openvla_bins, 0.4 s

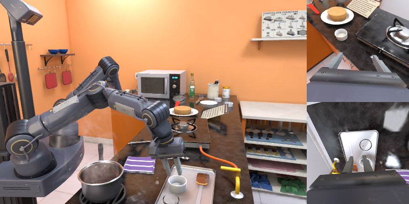R 72 240 776, 29 90 32, -92 16 36, 28. L -74 70 1611, 74 53 43, 36 23 -90, 94. Base. Camera 1430, -1 -97 -24

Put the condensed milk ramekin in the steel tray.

95 106 113 128 128 128 65 175 123 186 121 93 128 217 128 128 128
